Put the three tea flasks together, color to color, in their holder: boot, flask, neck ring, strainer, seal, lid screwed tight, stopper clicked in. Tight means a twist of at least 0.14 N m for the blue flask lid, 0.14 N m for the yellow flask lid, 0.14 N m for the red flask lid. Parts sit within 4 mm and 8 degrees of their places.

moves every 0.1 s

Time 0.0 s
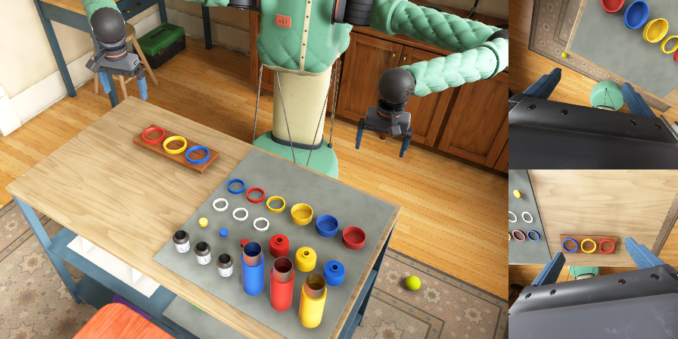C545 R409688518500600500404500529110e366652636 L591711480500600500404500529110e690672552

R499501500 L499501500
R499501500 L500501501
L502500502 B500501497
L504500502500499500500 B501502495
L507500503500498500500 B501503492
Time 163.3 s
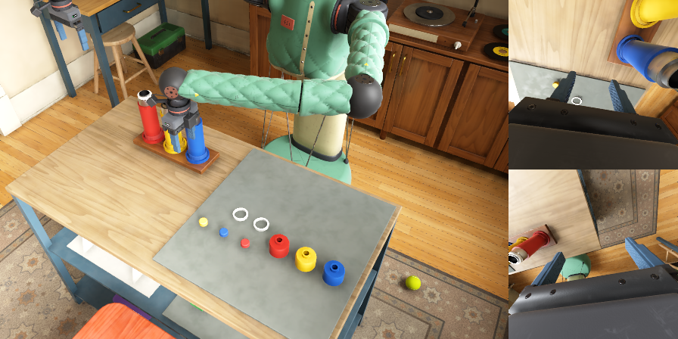C545 R349689593500600500420500560110e374658711 L451724500500600500552500585062e574677494

L537528463e541511491
Re501501507 L538530464e541511492
L538530464e541511494
Re501504506 L539531466e540512496
L539528466e542506497
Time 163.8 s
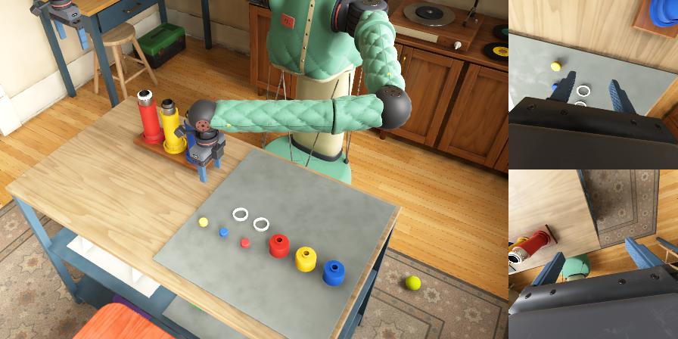C545 R349688593500600500420500560110e374657712 L469737484500600500552500585062e594684491

L540531467
L539529468
L537532471
L530532477
L521531483e520507501
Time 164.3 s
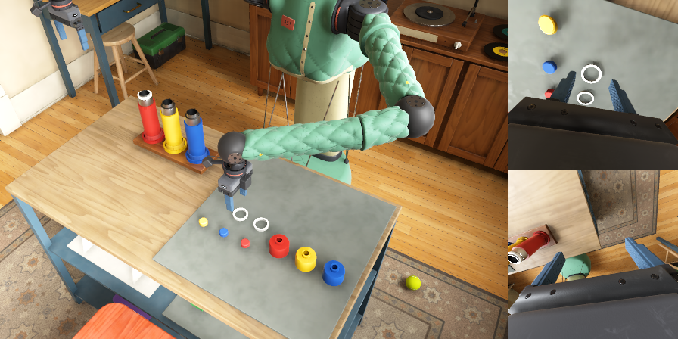C545 R349688594500600500420500560110e374659712 L490754469500600500552500585062e611692491

L509524492
L503516495
L500510498
L500506499
hold
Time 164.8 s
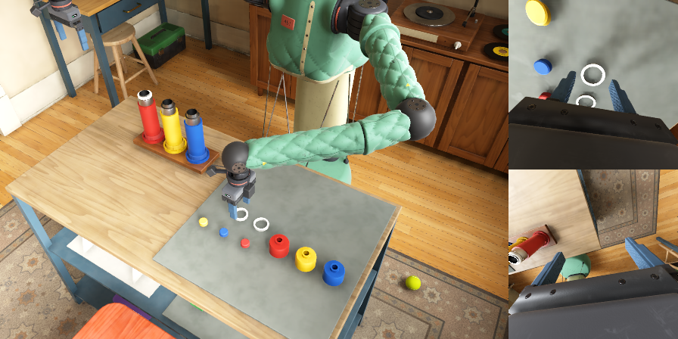C545 R349689593500600500420500560110e374658712 L491759468500600500552500585062e613694491

hold
L500502498
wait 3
L500503499
hold
hold
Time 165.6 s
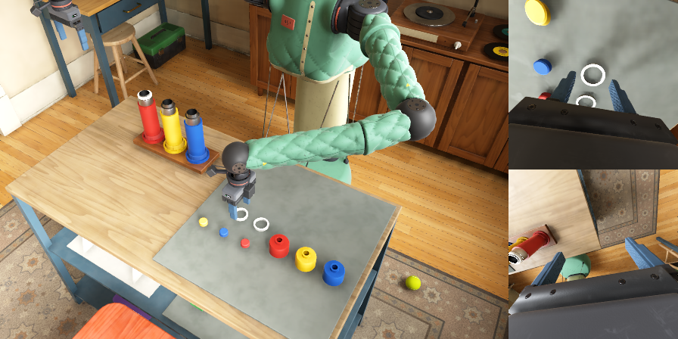C545 R349689594500600500420500560110e374658712 L491760468500600500552500585062e613694491

hold
L499506499
L499510499
L500514498
L500514498
L500512499
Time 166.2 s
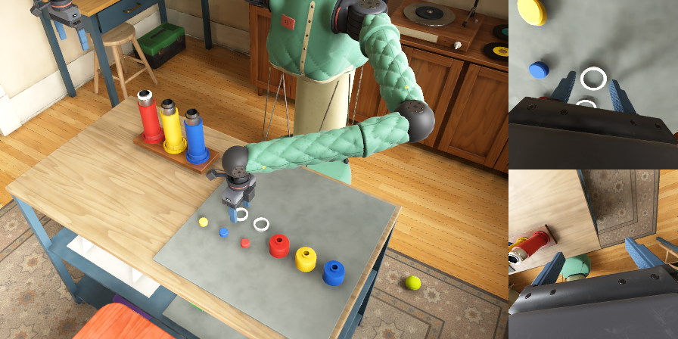C545 R349689593500600500420500560110e374658712 L491764468500600500552500585062e612696491

L500508499
hold
hold
L500502499501500500460
L500502499501500500460
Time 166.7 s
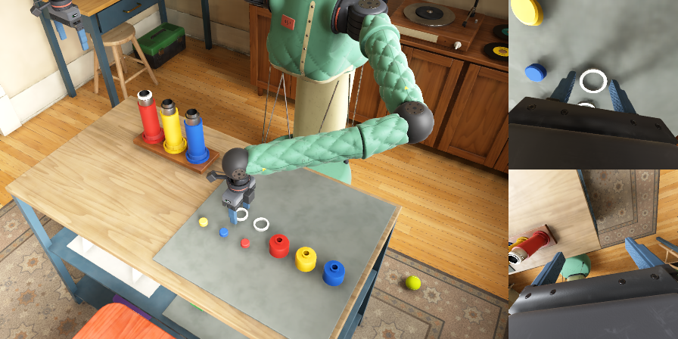C545 R349689594500600500420500560110e374658712 L491765468500600500552500585058e612697491

L500502499500500500462
hold
hold
hold
L500500498
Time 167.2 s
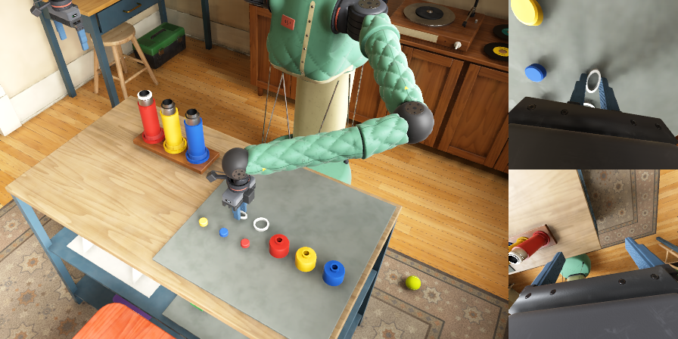C545 R349689594500600500420500560110e374658712 L491765468500600500552500585024e612697491

L500495498
L497485502e502486499
L492475508
L484468516
L477465523
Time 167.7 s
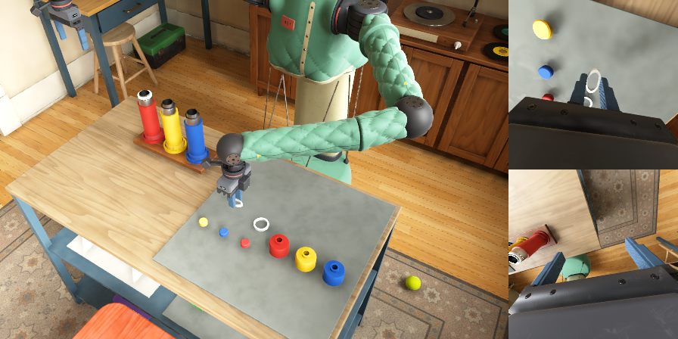C545 R349689594500600500420500560110e374659712 L487753473500600500552500585024e610692491

L472465528
L470467530e477482500
L469469531e476481500
Re501499507 L469467532e474479500
L470468532e474481502
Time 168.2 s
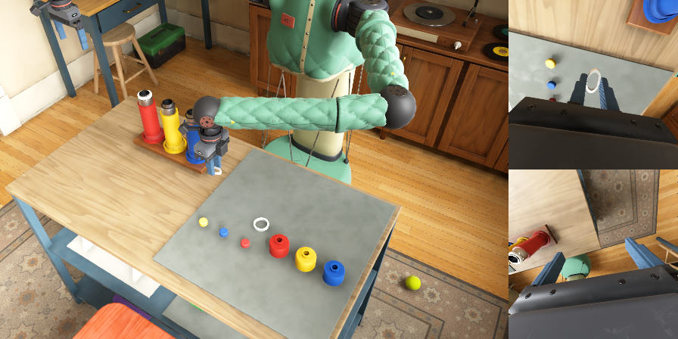C545 R349689594500600500420500560110e373657712 L471735489500600500552500585024e596683491

L470469533e473483503
L469466533e472479504
L470470534e469479506
L470469535e469479507
L471470536e468480508
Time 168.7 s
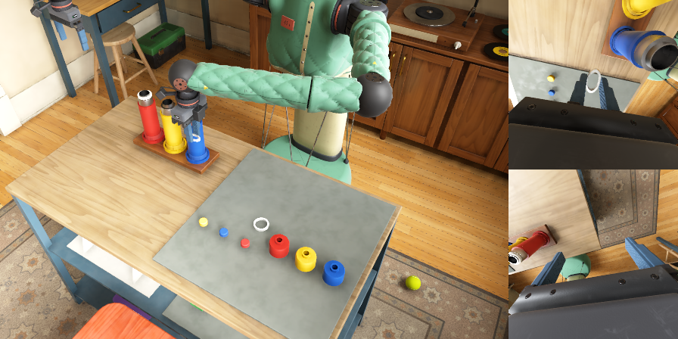C545 R348689593500600500420500560110e374659711 L455717507500600500552500585024e580675493

L472472537e468479509
L472475539
L472478540
L472483543
L473490543e466485514
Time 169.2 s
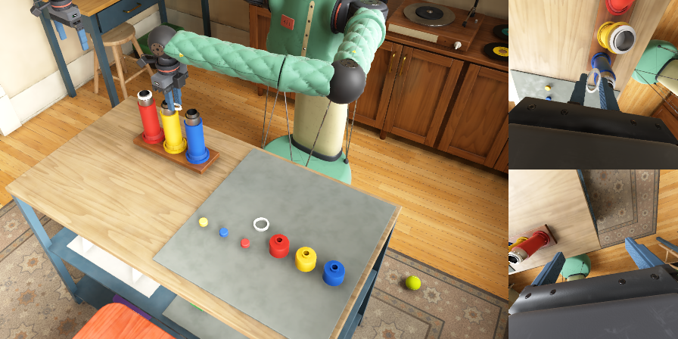C545 R349689594500600500420500560110e374658711 L440705529500600500552500585024e562668498

L476498541
L481504533
L487511525
L492512515
L496513508
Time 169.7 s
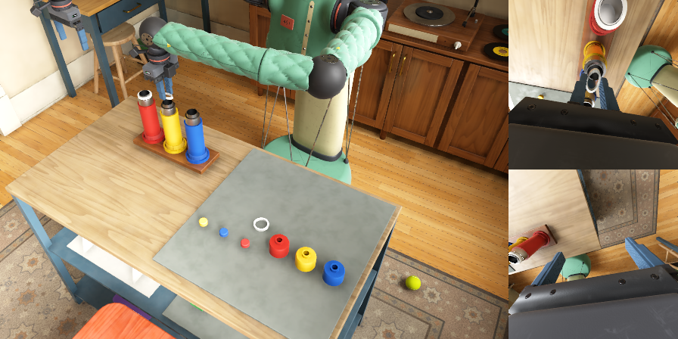C545 R349689593500600500420500560110e374658711 L432708543500600500552500585024e550667503

L498512503
L499511501
L499509500
L500507499
L500505499
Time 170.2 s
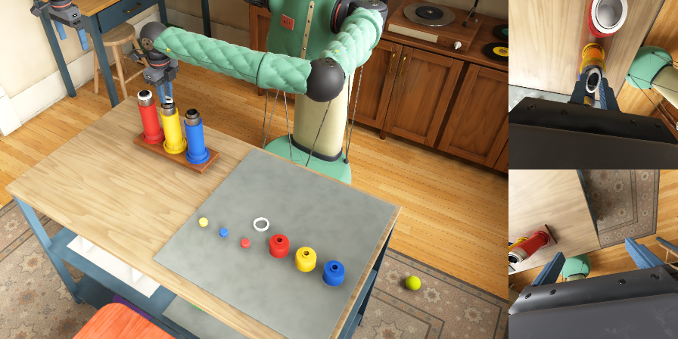C545 R349689594500600500420500560110e374658711 L431712544500600500552500585024e549670503

L500503498
L500503498
hold
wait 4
L501501499
hold
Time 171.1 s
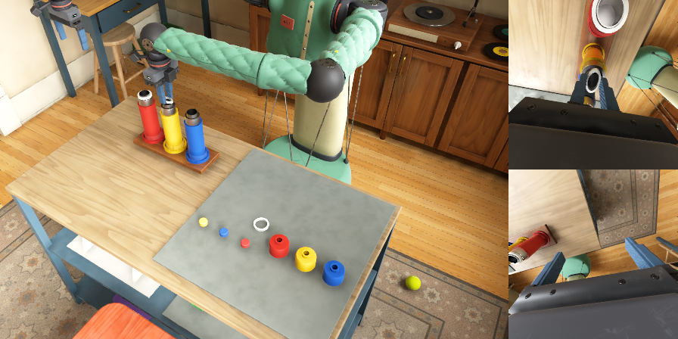C545 R349689593500600500420500560110e374658711 L431712544500600500552500585024e549670503

hold
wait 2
L499504499
L499505499
L500506499500500500530
L500504498e500493501
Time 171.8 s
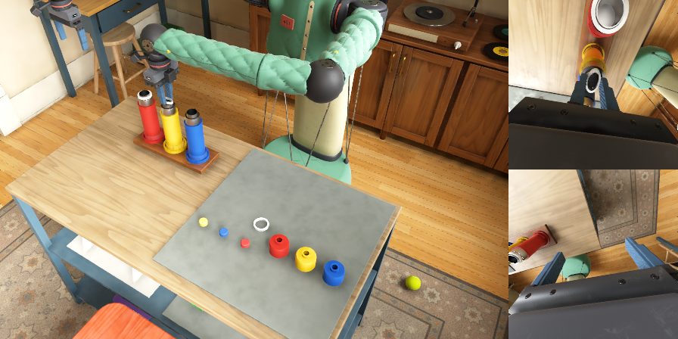C545 R349689594500600500420500560110e374658711 L431713544500600500552500585024e549671503

hold
hold
hold
hold
L500503499
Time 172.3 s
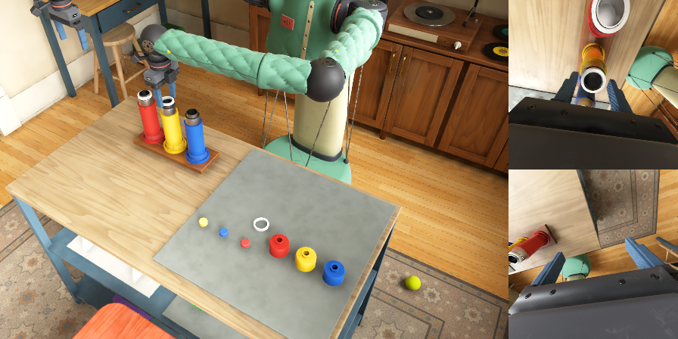C545 R349689594500600500420500560110e374658711 L431713544500600500552500585054e549670503

L500504499
hold
L500503498
L500504498
hold
